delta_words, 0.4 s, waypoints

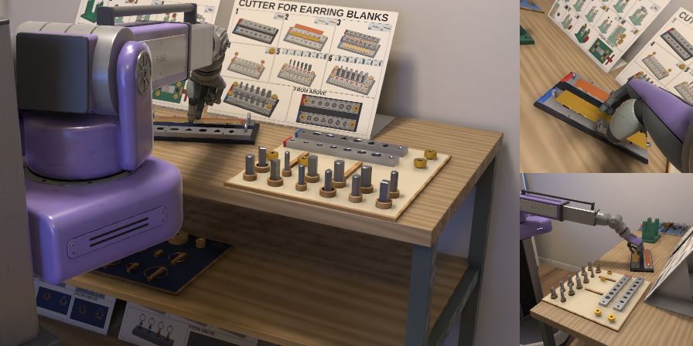R -140 570 1784, -19 98 2, 11 1 99, 14, tips 16 35 120, 23 62 121, 6 65 122, -8 28 64, -17 31 57. Base. Camera 626, 0 37 93, 100 -1 0

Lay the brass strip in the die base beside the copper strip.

R left 1 down 16 tipaway 0 close 14t500505498i499501500m500495498r500500499l501500501
